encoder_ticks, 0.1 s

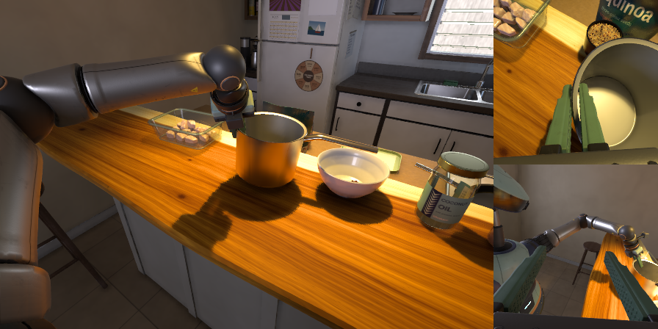R joints 78 36 -15 94 -38 86 -25, 323 -123 1440, -30 95 -8, 95 31 6, 80. L joints 130 57 -117 96 -105 78 79, 562 392 1194, 56 31 -77, 61 -78 13, 8. Torso joints 404. Camera 115 52 1447, 70 49 -52, 58 -82 0
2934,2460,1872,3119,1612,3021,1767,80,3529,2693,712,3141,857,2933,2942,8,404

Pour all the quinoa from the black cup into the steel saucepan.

2934,2460,1873,3122,1613,3020,1768,80,3568,2783,719,3210,847,2954,2907,0,404
